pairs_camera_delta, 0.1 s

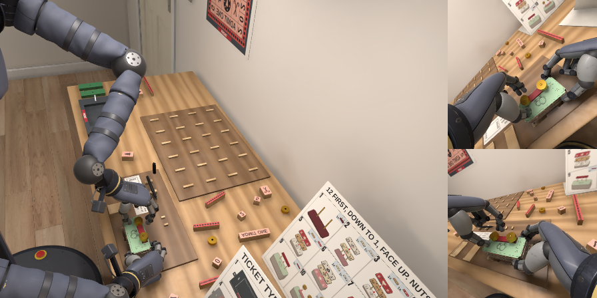R -223 277 960, -40 -6 91, 90 -20 38, 45, tips 15 15 124, 24 76 125, 6 75 125, -10 43 56, -22 42 51. L -241 200 995, -10 77 63, -96 8 -25, 36, tips 15 -21 125, 24 -72 125, 6 -73 125, -10 -40 66, -22 -39 59. Base. Camera 882, 10 -77 -64

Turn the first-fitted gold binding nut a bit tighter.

R: position x=+0 y=+0 z=+0 grip=-15 thumb thumb_x=+3 thumb_y=+26 thumb_z=-5 index index_x=-1 index_y=-13 index_z=-2 middle middle_x=+1 middle_y=-13 middle_z=-3 ring ring_x=+0 ring_y=+0 ring_z=+0 little little_x=+0 little_y=+0 little_z=+0 | L: position x=+0 y=+0 z=+0 rotation rx=+0.0 ry=+0.1 rz=+0.0 grip=-8 thumb thumb_x=+0 thumb_y=-7 thumb_z=+0 index index_x=+0 index_y=+6 index_z=+0 middle middle_x=+0 middle_y=+7 middle_z=+0 ring ring_x=+0 ring_y=+0 ring_z=+0 little little_x=+0 little_y=+0 little_z=+0 | base forward=+0 left=+0 turn_left=+0.0
